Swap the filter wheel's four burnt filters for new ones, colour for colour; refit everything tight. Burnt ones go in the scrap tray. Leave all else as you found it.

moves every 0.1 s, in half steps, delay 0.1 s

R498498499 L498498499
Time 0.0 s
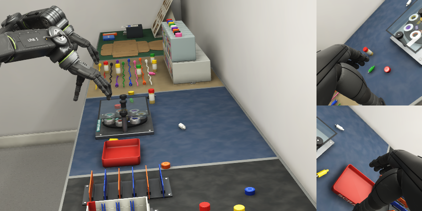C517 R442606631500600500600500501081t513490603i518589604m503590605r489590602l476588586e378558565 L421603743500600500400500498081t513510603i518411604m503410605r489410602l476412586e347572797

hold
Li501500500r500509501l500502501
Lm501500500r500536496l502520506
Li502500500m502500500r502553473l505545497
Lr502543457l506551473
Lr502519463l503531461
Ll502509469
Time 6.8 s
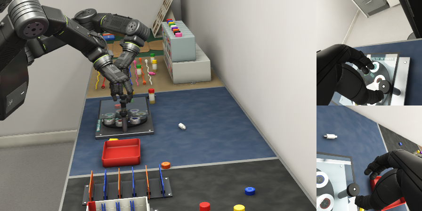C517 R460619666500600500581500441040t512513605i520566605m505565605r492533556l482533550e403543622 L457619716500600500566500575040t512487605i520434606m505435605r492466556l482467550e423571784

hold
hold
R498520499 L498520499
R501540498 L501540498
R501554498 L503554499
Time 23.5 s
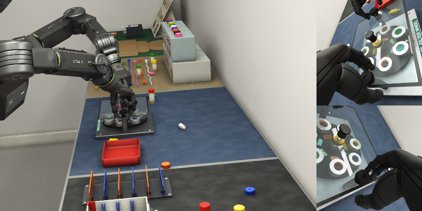C517 R461630663500600500578500563039t513514604i521570605m505564605r492534555l482533550e399566591 L455630717500600500444500583039t513485605i520436605m506431607r492466555l482467550e409570801

L520500516
R498500503 L515500520
L510500521
L500498524i499503500
L493498524
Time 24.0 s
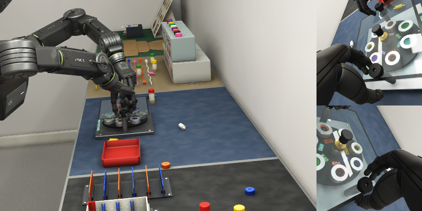C517 R461630666500600500578500563037t513514604i520564605m505564605r492534555l482533550e401566593 L459630720499600500444500583038t513485605i520433606m505436605r492466555l482467550e408572802

L484498523i500506499
L479500520i500508499
L472500513i501510499
L468498505i501511499
L466498494i502509499
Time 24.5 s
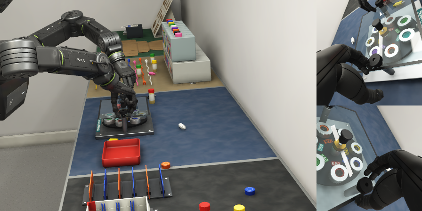C517 R462630666500600500578500563037t513514604i520564605m505564605r492534555l482533550e401566592 L458630725500600500443500582038t513485605i518434605m505436605r492466555l482467550e404574806

L467498485
L473500482i502499500
L476502479i502497501m501500500
L475502473i501495501e511486488
L476504467i500495501m503496502
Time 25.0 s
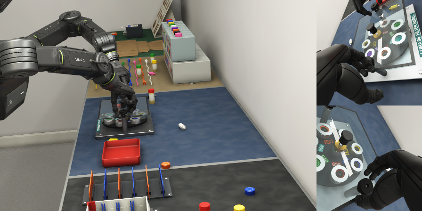C517 R461630667500600500578500563037t513514604i520564605m505564605r492534555l482533550e401566593 L453629725500600499443501582032t513485605i520442604m502440604r492466555l482467550e402574808

L487506465m503491503
L500508468i499498500m503487504
L512510475m503485504
L521508480m502483504
L524502490m501491501
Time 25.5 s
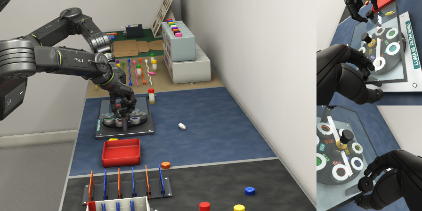C517 R461630666500600500578500563037t513514604i520564605m505564605r492534555l482533550e401566593 L450629718500600500444500583036t513485605i520437605m507437605r492466555l482467550e406571804

L522498496m499498500
L524498497m498505499
L528498495m498507499
L521498495
hold
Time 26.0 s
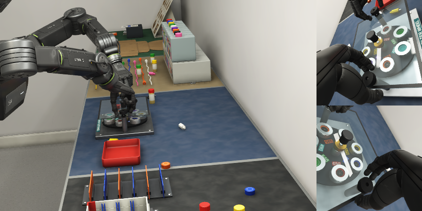C517 R461630666500600500578500563037t513514604i520564605m505564605r492534555l482533550e401566592 L456630716499600500444500583038t513485605i520437605m506434605r492466555l482467550e410571800

hold
hold
hold
hold
R498498499t500505500i500494500m500494500 L498498499t500495500i500505500m500506500
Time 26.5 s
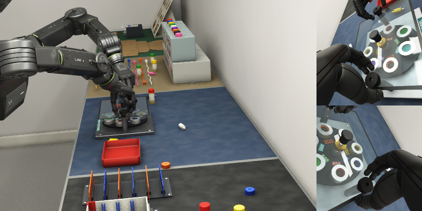C517 R461630666500600500578500563037t513514604i520564605m505564605r492534555l482533550e401566593 L458630716500600500444500583037t513485605i520437605m506436605r492466555l482467550e410571800

R498496499t500511500i500489500m500489500 L498496499t500489500i500511500m500511500
R497494501500498500500t500503500i500499500m500499500 L497496501500498500500t500496500i500501500m499502500
R497496501t500510498i499496499m500496499r499500499l501500499 Lt501489498i500505499m499504498r500499499l500500498
R497498501500496500500t500499500i500499500m500496500r499500501 L498498499500496500500t502483495i499507498m499507497r500500497
Rt500507498i500495499m500495499r499500500 Lt502480494i499510498m500509497l501500498
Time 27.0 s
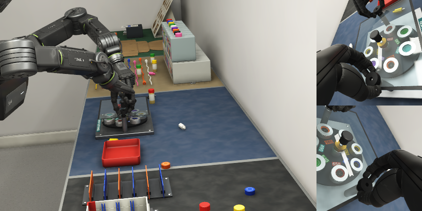C517 R461629666500600500577500564022t513522604i520557605m505557605r492534555l482533550e401566592 L458629716499600500443500582021t513477604i520443605m505443604r492466554l482467549e410571800

R500500500500496500500t501514496i499492498m500494497r500501498l500500498 L498498499500496500500r500500498l501500498
R498500499500494500500t501518495i499492498m500493497r500500497 L498498499501494498500t501480493i499510497m500508498r500500498
R498498499500486500500t501514496i499495499m500495498l500500498 L498498499501486498500r500500498l500500498
R498498499500472500500r500500498l501500498 L498498499500472500500r500500498l500500498
R498498499500440500500i499494498r500500498e512560486 L498500499500440500500r500500498e508494488
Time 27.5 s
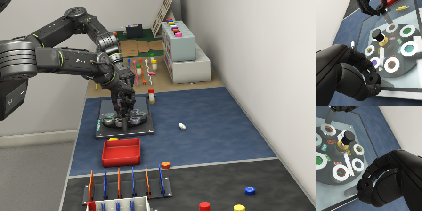C517 R461629666500600500573501569019t513523604i520555605m506555605r491534552l482533547e401567592 L458629716500600500438500578018t513476604i520445605m505445605r492466551l482467546e410570800

R498500499500408500500t501514496i499493498m499494498r500500498l500500498 L498500499500406500500
R498500499502384501500t501516495i499492498m499493498r500500498 L499500497500384500500r499499498l500499498
R498498499503380499500t502518494i499491497m500492497r500500498l500500498 L499496497499380497500e543462430
R499494502503412499500r500501498l500501498 L500494500499412497500
R499490502503454499500t501519494i499489497m500490496 L500490500
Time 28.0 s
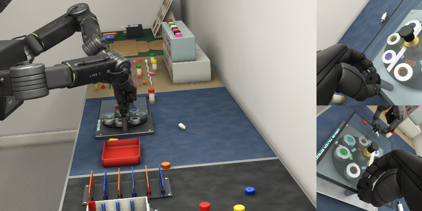C517 R461629666499600499507501600018t513524604i520555605m505555605r492533549l482533544e406581593 L458629716499600500401499515018t513476604i520445605m505445605r491466548l482466544e415566793

Rr500501499
L497494501t503480493i498508498r500499499l500499499
hold
hold
Rt502520493r500501499l500501499
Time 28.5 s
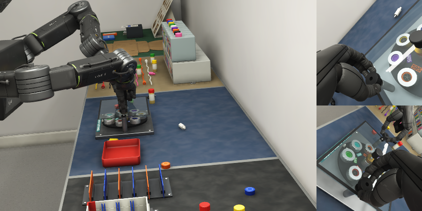C517 R461628666500600500495500600018t513524604i521554605m505554605r492535548l482534543e409583595 L458628716500600500400500504019t513476604i520445605m505445605r491465547l482465543e417563789

hold
hold
R499478497t503519494r500501499 L500482500t501482494i499510497r500499500
R506460492500504500500 L503464507e488482504
R532456471500518500500t502518494i498491497m499491497 L513456531
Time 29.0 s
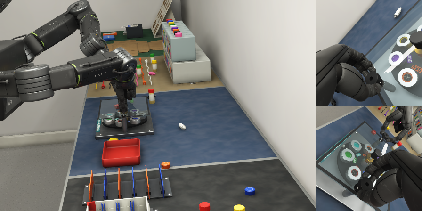C517 R461626666500600500495500600018t513524604i521554605m505554605r492536547l481535543e409583596 L458627716500600500400500504018t514476604i520444605m505445605r492464547l482465543e417563789

R561464449500534500500e498480503 L526464558500504500500t500483495i499509498m500507497
R590480428500548500500 L540484587500506500500
R601498419498554499500 L547512602500506500500
R596536422498550499500 L542552588t500484495e472544549
R577574436499542497500t501517495m501492497 L527588560501504498500
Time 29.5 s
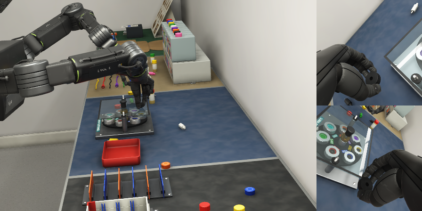C517 R478621652499600500525500597018t513524604i520554605m504554605r492536546l481535542e409580596 L466623732500600499400500507019t513476604i520445606m505445605r492464547l482465543e408566799

R547600459499528497500 L511600529
R520608477e508548506 L502594511e517554504
R503592492498504499500i498492498 L499574502e518546498
R498570499 L497554501e515534496
R497546501 L497536501
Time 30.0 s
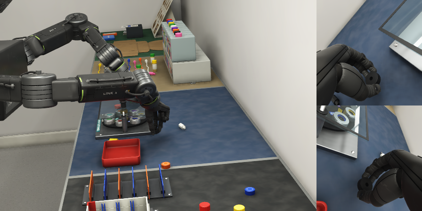C517 R487642645499600500540500592018t513523604i520554605m506554605r492536546l481535542e411589597 L469643738500600500400500508019t513476604i520445606m505445605r492464547l482465543e409577803

R497532501 L497526501
R497518501
L498506499
hold
hold
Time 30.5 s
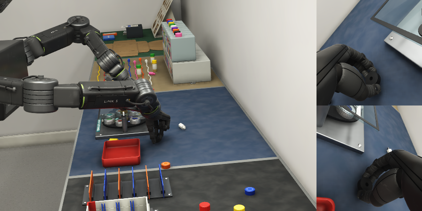C517 R487648646500600500540500592019t513523604i520555605m506554605r492536546l481535542e411593598 L469648738500600500400500508019t513476604i520445606m505445605r492464547l482465543e410580803

hold
hold
hold
R497498501
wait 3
R497498501500502500500t501509498i499496499m500496499 Lt501492498i499504499m500504499
Rt501500500i500499500m500499500 L498498499500502500500t500501500i500501500m500501500
R497498501500504500500t500499500i500501500m500501500 L498498499500504500500i500499500m500499500
R497496501t500499500i500502500m500502500 L497496501t500501500i500498500m500498500
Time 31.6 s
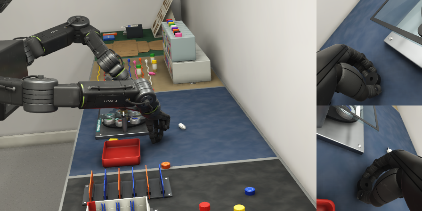C517 R487648646500600500541500591021t514521605i520555606m506555606r492536546l481535542e411592598 L469648738500600500400500509021t513478605i520444606m505445605r492464547l482465543e410580803

R497482501t500499500i500503500m500503500 L497480501500502500500t500501500i500497500m500497500
R497464501t500498500i500503500m500503500 L497460501t500502500i500497500m500497500
R497440501501502498500t499495500i500506500m500506500r500499503l500499503 L498432499t500504500i500496500m500496500r500501503l500501503
R495420504500504500500 L498408499
R494402520500512500500i500503500r500498506l501498505e496446502 L497386501r500503504l500502505e482456502
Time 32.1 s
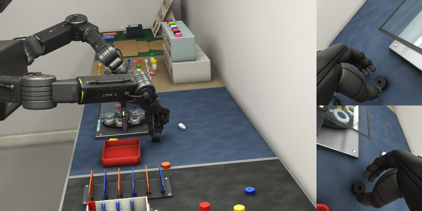C517 R487640646500600500543500591030t513518605i520561606m506561606r492535548l481535544e410590597 L469640738500600500401500510029t513481604i521439606m505440605r492465549l482466544e408578804

R490394539500520500500r500499503l500499502e496434507 L496376495500502500500r500501504e483448496
R486398563500532500500l501498503e495426511 L491392467500508500500t500501500i499500500r500500504l500500502e499448480
R483410578500540500500r500500502l501499502e497426519 L485418432500518500500l501500501e520456463
R482426580500542500500e498428528 L479454399502526501500r500500502l501500501e541462446
R485440572500540500500l500500501e500436532 L475480377500532500500e550468433
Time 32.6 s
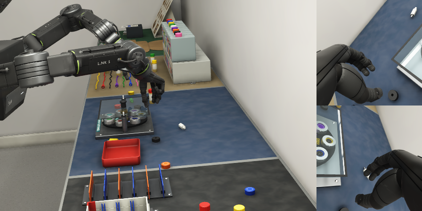C517 R484619658500600499561500579034t513516605i520563606m506563606r492534553l482532549e409575598 L467617730500600500401500517032t513483604i520438606m505439605r492466554l482467548e406567802

R488454557503532499500r500500502e499448531 L471496367500534500500r500500501l500500501e557474423
R490466544503522499500 L471500364500534500500r500500501l500500501e556480417
R492480523500512500500l500501501 L471502364499534502500e553484410
R494490508500506500500 L472510373497532501500e549490410
L481536407497524501500
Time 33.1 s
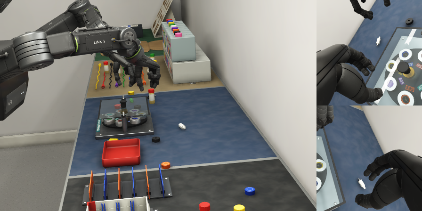C517 R482610669500600500575500566034t513516605i520563606m506563606r492534555l482533550e408564604 L461616701499600501409499542032t513483604i520438606m505439605r492466555l482467550e418561785

L487560448498514499500
L493566481
R498500503 L496554495
L497540501
L497528501
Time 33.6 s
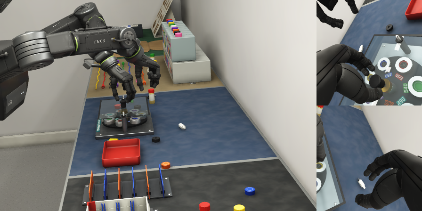C517 R482610669500600500576500566034t513516605i520563606m506563606r492534555l482533550e408563604 L460627691500600500413500550032t513483604i520438606m505439605r492466556l482467550e425564775

L497516501
L497506501
hold
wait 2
Lt500494500i500507500m501506500
Lt500489500i500513500m501511500
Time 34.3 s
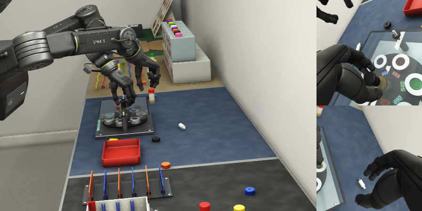C517 R482610669500600500576500566034t513516605i520563606m506563606r492534555l482533550e408563604 L459630691500600500413500550032t513483604i520438606m505439605r492466556l482467550e426567775

Lt500488500i500508500m500511500
Lt500496500i500507499m500506500
Lt500499499m500501499
Lt501494498i499505499m500503498r500500499l500500499
Lt501488496i499506498m499505497r500500497l500500498
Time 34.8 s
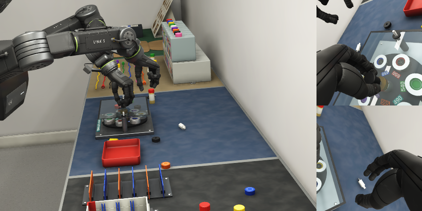C517 R482610669500600500576500566034t513516605i520563606m506563606r492534555l482533550e408563604 L459630691500600500413500550014t512475605i520450606m506448605r492466556l482467550e426567775

Lt501490497i499505498m499504498l501500498
Li499505498r500500498l501499498
L498496499m500504499r500500498l501499498
L498490499r500500498l500500498
L497482501r500500498l500500498
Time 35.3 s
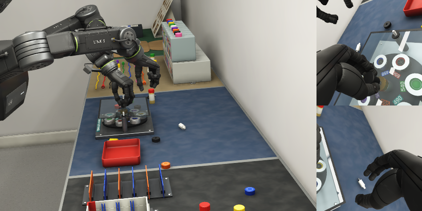C517 R482610669500600500576500566034t513516605i520563606m506563606r492534555l482533550e408563604 L459630691500600500413500550012t512473604i520450605m505449605r492466552l483466547e426567775

L497474501
L499468502m500505498r500500498l500500498e493482500
L508466506
L523472513t501490497i499507498r500499498l500499498
L549482524t501488497m500506497
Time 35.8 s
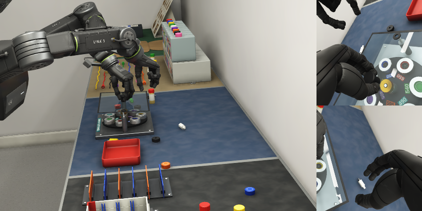C517 R482610668500600500576500566034t513516605i520563606m506563606r492534555l482533550e408563604 L460624691500600500413500550012t512473604i520450605m505449605r492466549l482466544e425564776

L575490536
L597496546t501488496r499499499
L610496552e506522506
L617498555e509524497
L619496556e515528488
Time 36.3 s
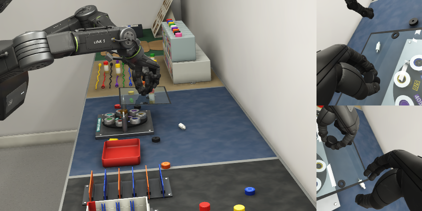C517 R482610669500600500576500566034t513516605i520563606m506563606r492534555l482533550e408563604 L480623700499600500413499550011t512473604i520450606m505449605r491465547l482465543e425567778

L619498556e521534480
L619498556e526538469
L611516553e527542460
L600542548
L575568536
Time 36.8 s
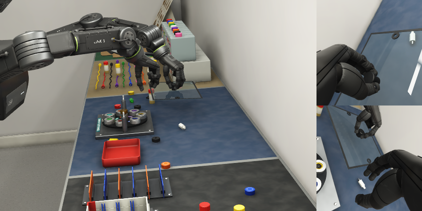C517 R482610669500600500576500566034t513516605i520563606m506563606r492534555l482533550e408563604 L507625713499600500413499550011t512473604i520450606m505449605r491465547l482465543e429574774

L543588519
L516586508
L502570501
L496548499
L497534498
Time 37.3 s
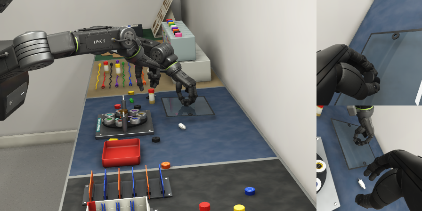C517 R482610669500600500576500566034t513516605i520563606m506563606r492534555l482533550e408563604 L515642717499600500413499550011t512473604i520450606m505449605r491465547l482465543e433586769

L497522498
hold
L496502499
hold
hold
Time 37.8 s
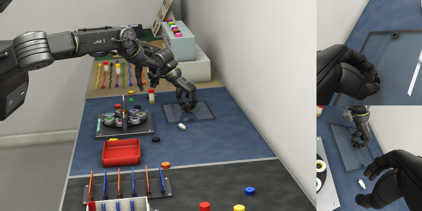C517 R482610669500600500576500566034t513516605i520563606m506563606r492534555l482533550e408563604 L515646716500600500413500550011t512473604i520451605m505449605r491465547l482465543e433589768

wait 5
L496498502500502500500t501494499i499504499m500503499
Lt501500500i500501500m500501500
L497498501500504500500t500501500i500499500m500499500
L496500499500504500500t500501500i500498500m500498500
L496500499500504500500t500501500i500497500m500497500
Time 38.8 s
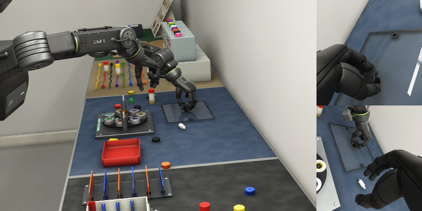C517 R482610669500600500576500566034t513516605i520563606m506563606r492534555l482533550e408563604 L515646717500600500414500551014t513476604i520450606m505448605r491465547l482465543e433589769

L497496501500504500500t500502500i500497500m500497500
L497480501t500508500i500490500m500492500r500500501l500500502
L497460501t500511500i500487500m500489500r500501505l500501503e501478496
L497432501l500501505
L491414499m500495500r500501502
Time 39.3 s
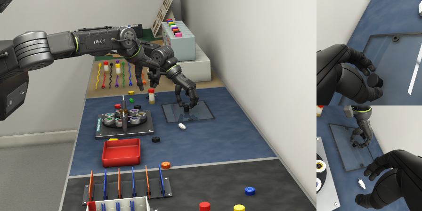C517 R482610669500600500575500566034t513516605i520563606m506563606r492534555l482533550e408563604 L515642717500600500415500553034t513484604i520437606m506438605r491465550l482466545e433588769

L460420492500506500500r500500502
L424436485500514500500l500500501
L391462479500520500500l500500501e465460566
L373482477500522500500r500500502
L364496476501524503500l501500501
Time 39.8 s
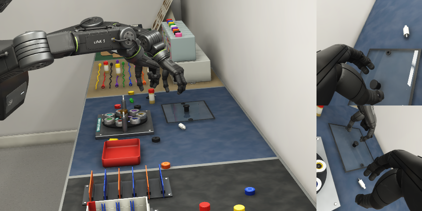C517 R482610669500600500575500566034t513516605i520563606m506563606r492534555l482533550e408563604 L501628714501600500420501560040t513487604i520434606m506435605r491466553l481466549e428578777

L361500474501524503500
L361500474501524503500r500500501e469488546
L362500472499524502500l500501501e470488540
L364502473499526502500e474490531
L370510475501524503500
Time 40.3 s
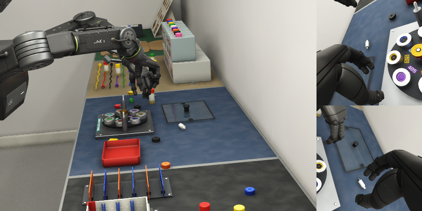C517 R482610669500600500575500566034t513516605i520563606m506563606r492534555l482533550e408563604 L471628708501600500432501573040t513487604i520434606m506435605r491466555l482467550e420574790

L404534481501518503500
L443558488
L475564495
L489552498499502502500
L496538499
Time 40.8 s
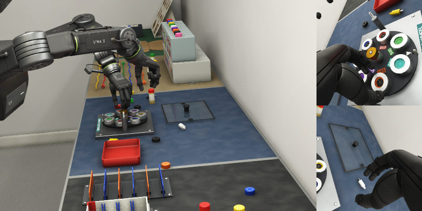C517 R482610669500600500576500566034t513516605i520563606m506563606r492534555l482533550e408563604 L455637705500600500440500580040t513487604i520434606m506435605r491466555l482467550e418577793

L496528499
L497516501
L498506499
hold
hold
hold
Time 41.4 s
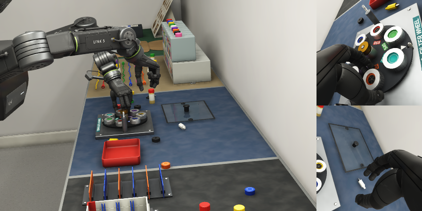C517 R482610669500600500576500566034t513516605i520563606m506563606r492534555l482533550e408563604 L455642705500600500440500580040t513487604i520435606m506435605r491466555l482467550e419580793

Lt500497500i500504499m500503500
Lt500495500i500506500m500505500
Lt500495500m500505500
Lt500496500i500505500m500505500
Lt500501500i500506500m499500500
Lt501487497i499507498m500506498r500500499l501500499
Lt502472491i498513496m499513495r500500497l501500498
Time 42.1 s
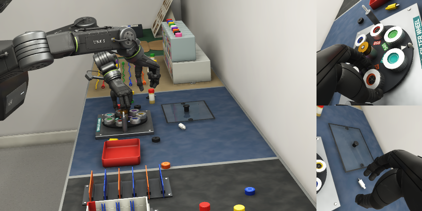C517 R482610669500600500576500566034t513516605i520563606m506563606r492534555l482533550e408563604 L455642705500600500440500580032t513484605i520441606m505439605r491466555l482467550e419580793

Lt503467488i498516495m500515494
Ll501500498
L497496501t503468488i498517495m500516494r500500498l501500498
L497494501t503465485i497519493m499517493r500500498
L498490499t503464485m499518493r500500498l500500498
L498488499i497520493r500500498l500500498
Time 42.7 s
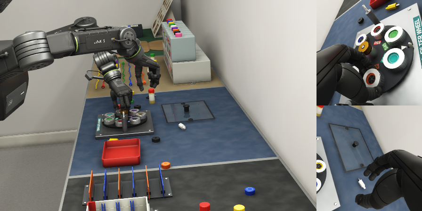C517 R482610669500600500576500566034t513516605i520563606m506563606r492534555l482533550e408563604 L455642705500600500440500580028t513481604i521441605m505440605r492466552l483467547e419580793

L498484499r500500498
L497482501
L497480501t504464484r500499498l500499498
L497488501
hold
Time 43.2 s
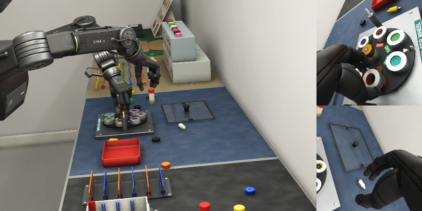C517 R482610669500600500576500566034t513516605i520563606m506563606r492534555l482533550e408563604 L455639705500600500440500580027t512481604i522442605m504441605r492466549l482467544e419579794

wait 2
Lr500499499l500499500
hold
R496500502500502500500t500502500i500499500m499499500 L498494499t505467486i496518494m500516493
R486506517500512500500i500498500 L498478499t505471489i496516495m500514494r500499499l500499499e499482494
R471512536500524500500 L502458501t504474491i497515496m501513495
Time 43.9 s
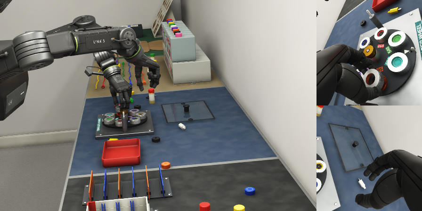C517 R482611669500600500576500565033t513517605i520562606m505562606r492534555l482533550e408563604 L455638705500600500440500580027t512481604i521441605m504441605r492464547l482465543e418578794

R451522561500542500500 L519436511t503476492i498514496m501511496
R438530581500556500500 L544426520t502478494i498513497m501510497
R425538597500568500500 L580440535t502479494i498512497m500510497
R418544607500576500500e509444622 L608462547t502480494m500509497
R416548610500580500500e530486624 L619478549t502480495i498511497
